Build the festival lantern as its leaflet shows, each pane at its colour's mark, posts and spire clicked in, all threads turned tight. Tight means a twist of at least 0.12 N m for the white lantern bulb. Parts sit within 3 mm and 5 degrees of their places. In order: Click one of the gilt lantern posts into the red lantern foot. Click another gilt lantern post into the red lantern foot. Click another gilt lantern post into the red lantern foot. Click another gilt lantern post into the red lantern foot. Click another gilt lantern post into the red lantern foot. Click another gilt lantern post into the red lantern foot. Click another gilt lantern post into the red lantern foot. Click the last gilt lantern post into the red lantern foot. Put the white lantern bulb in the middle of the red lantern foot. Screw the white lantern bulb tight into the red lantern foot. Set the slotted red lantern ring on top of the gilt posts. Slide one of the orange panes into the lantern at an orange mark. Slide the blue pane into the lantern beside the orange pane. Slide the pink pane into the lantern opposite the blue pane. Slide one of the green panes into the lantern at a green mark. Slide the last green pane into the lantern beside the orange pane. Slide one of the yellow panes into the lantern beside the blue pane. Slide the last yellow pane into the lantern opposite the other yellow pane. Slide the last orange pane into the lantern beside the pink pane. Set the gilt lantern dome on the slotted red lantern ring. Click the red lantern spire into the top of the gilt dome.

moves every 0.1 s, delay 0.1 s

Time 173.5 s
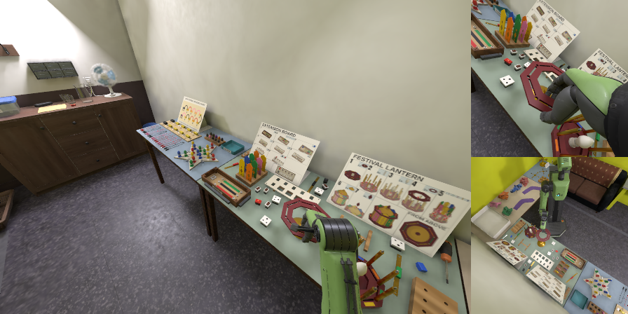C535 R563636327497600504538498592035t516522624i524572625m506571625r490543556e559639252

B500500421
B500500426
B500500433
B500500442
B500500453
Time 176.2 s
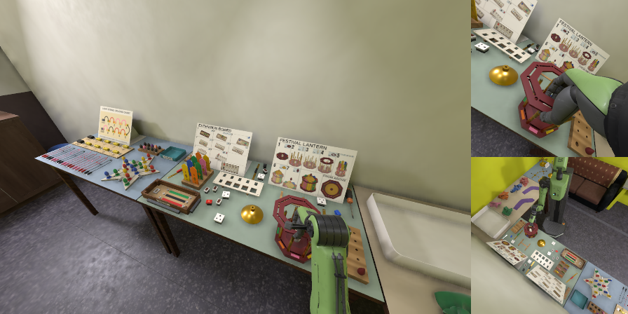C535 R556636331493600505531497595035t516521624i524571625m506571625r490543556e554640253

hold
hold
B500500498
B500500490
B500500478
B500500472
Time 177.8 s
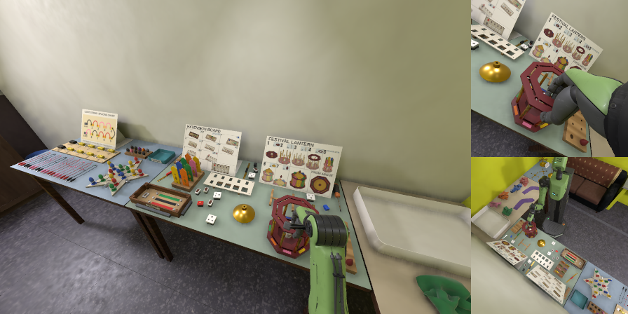C535 R556637331493600505530497595035t516521624i524571625m506571625r490543556e553640253

R500504500
hold
hold
hold
R500504499
R500509499
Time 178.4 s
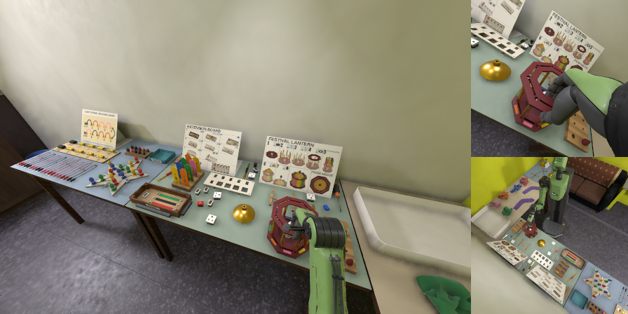C535 R556639332493600505530497595035t516521624i524571625m506571625r490543556e553640251

R500511499
R500509500
R500507500500501501500
R500507500
R500506500
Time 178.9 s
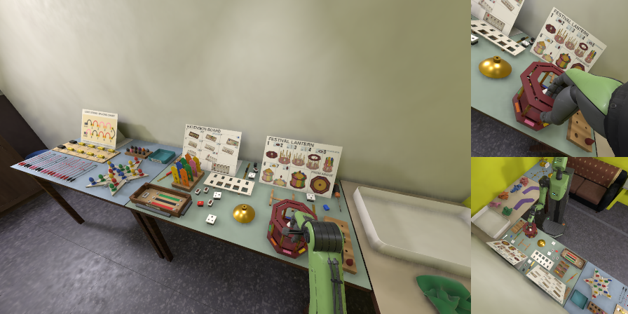C535 R556643331493600505530498595035t516521624i524571625m506571625r490543556e553641248

R500506500
hold
hold
hold
hold
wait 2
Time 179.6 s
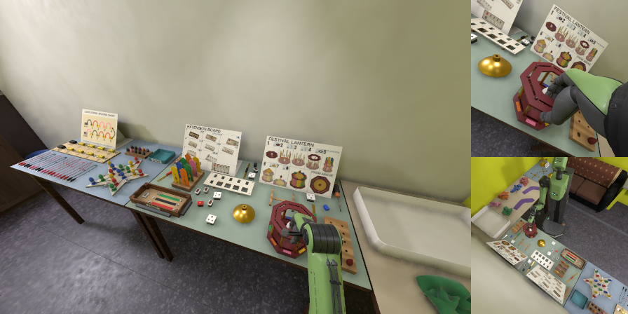C535 R556646331492600505531498595035t515521624i524572625m506571625r490543556e552641246

hold
R500500500t500508499i500495500m500495499
Rt501500500i500499500m500499500
Rt500499500i500502500m500501500
Rt500498500i500503500m500503500
Rt500497500i500504500m500504500
Rt500497500i500504500m500504500
Rr500499501
Rm500502500r500499505
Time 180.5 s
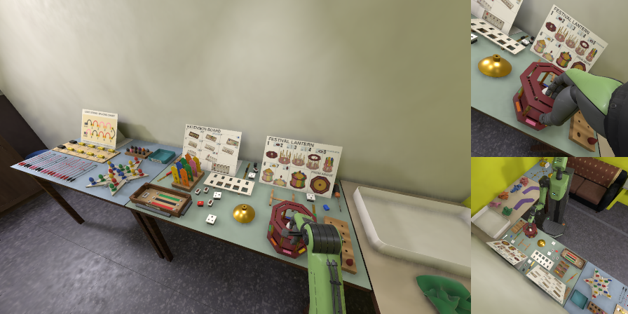C535 R556646332492600505531498595045t516517624i524577626m506576626r490543556e552641246

Rr500497507
Rr500498507
R500496500t499499500i500501500r500499505
R500489500
R501480501t500498500i500501500m500501500r500500502
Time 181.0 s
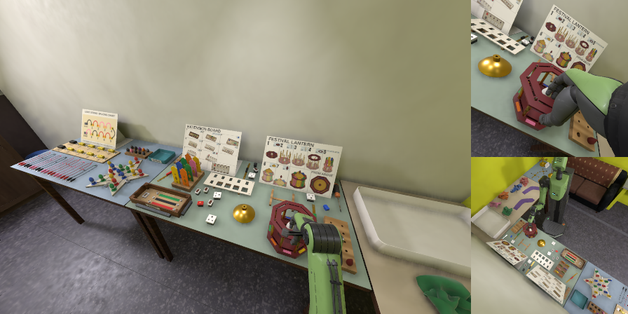C535 R556645331492600505531498595047t515516624i524578626m506578626r490540565e552641247

R500474501t500499500i500501500
R500475500500500500500t500499500m500501500
R500481499m500501500
R500488499
R500494499500500500500
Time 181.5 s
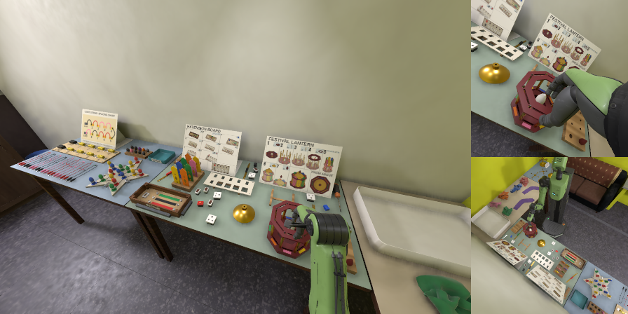C535 R556634331493600505531497595049t515515624i524579626m506579626r490540566e553639254

hold
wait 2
B500500501
B500500506
B500500515
B500500524
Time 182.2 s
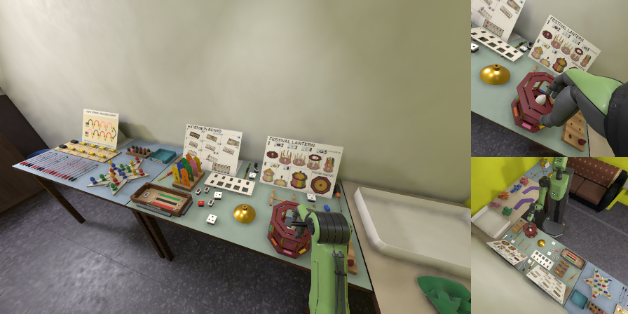C535 R556633331493600505531497595049t515515624i524579626m506579626r490540566e554639255

R499500501 B500500532
B500500539
R499500501 B500500547
B500500553
B500500560
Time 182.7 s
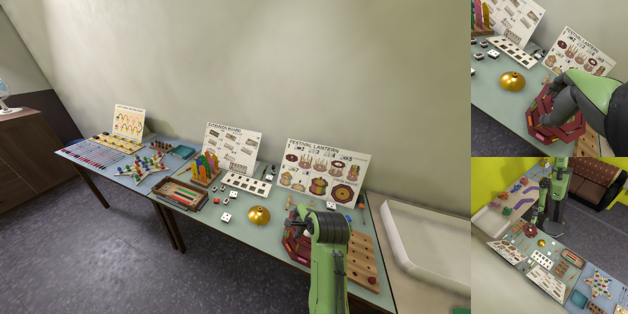C535 R555633332493600505531497595049t515515624i524579626m506579626r490540566e554639255

B500500565
B500500571
R499500500 B500500575
B500500580
B500500583
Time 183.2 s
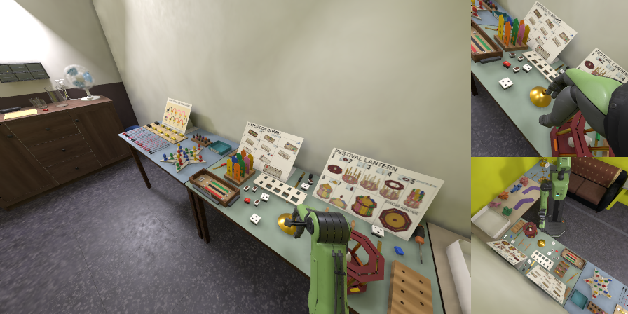C535 R555633332493600505531497595049t515515624i524579626m506579626r490540566e554639254

R499500500500500500500 B500500585
B500500587
B500500589
B500500589
B500500588
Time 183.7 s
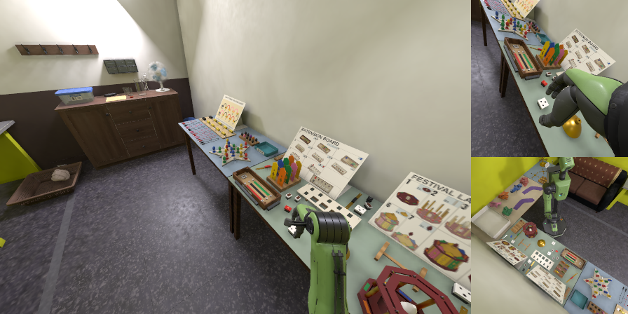C535 R555633332492600505531497595049t515515624i524579626m506579626r490540566e554639254

B500500587
B500500586
B500500582
B500500578
B500500575
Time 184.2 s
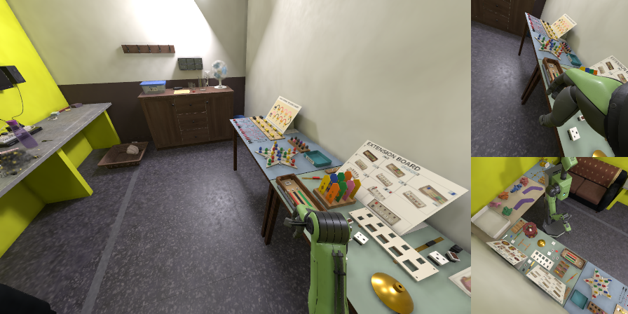C535 R555633332492600505531497595049t515515624i524579626m506579626r490540566e554639254

B500500570
B500500564
R500500500 B500500557
B500500551
B500500544
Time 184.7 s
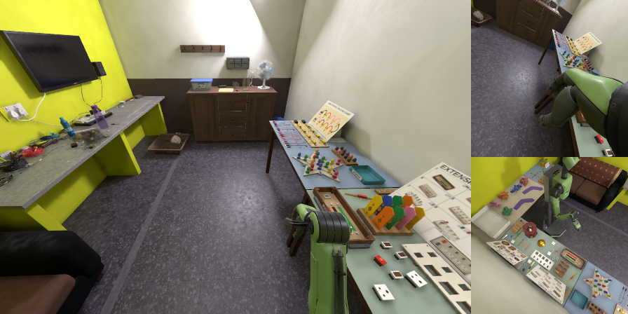C535 R555633332493600505531497595049t515515624i524579626m506579626r490540566e554639255

B500500537
B500500529
R501500499 B500500521
B500500513
B501500506
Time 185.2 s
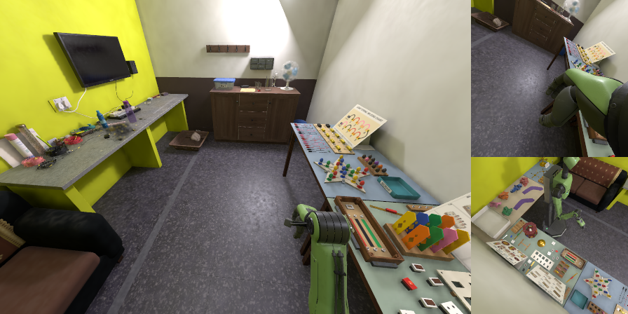C535 R556633331493600505531497595049t515515624i524579626m506579626r490540566e554639255

B507500501
B517500500
B529500500
B540500500
B550500500
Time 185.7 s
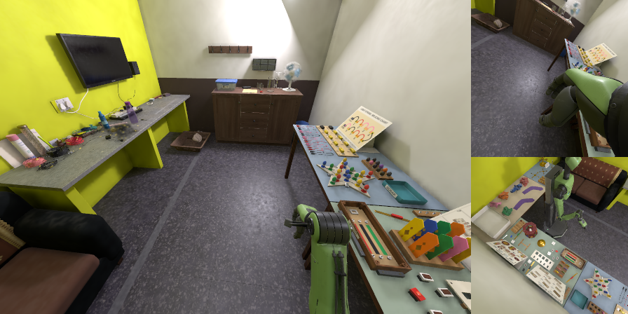C535 R556633332493600506531497595049t515515624i524579626m506579626r490540566e553639254

B558500500
B564500500
R500500501 B568500501
B570500501
B570500501
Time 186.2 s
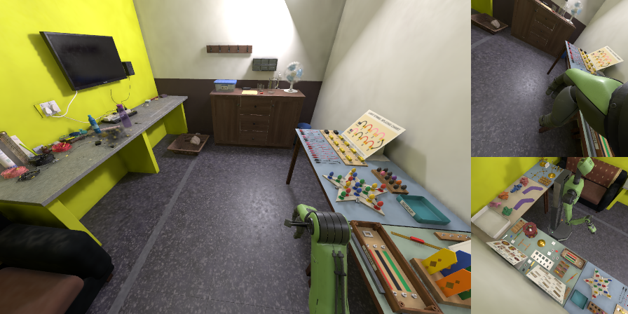C535 R556633331493600505531497595049t515515624i524579626m506579626r490540566e553639252

B567500501
B562500501
R500499499500500500500 B556500501
B547500500
B537500500
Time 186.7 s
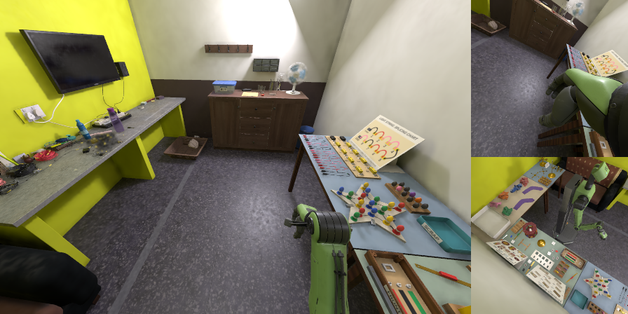C535 R556633331493600505531498595049t515515624i524579626m506579626r490540566e553639253

B527500500
B515500500
B505500497
B500500488
B499500474
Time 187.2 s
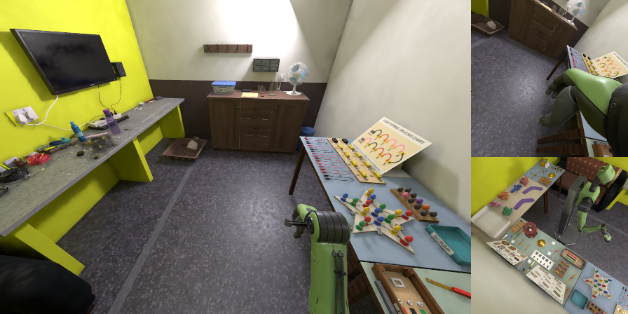C535 R556633331493600505531498595049t515515624i524579626m506579626r490540566e553639256

R501500499 B499500459
B500500446
B500500436
B500500429
R500500499500501500500 B500500423
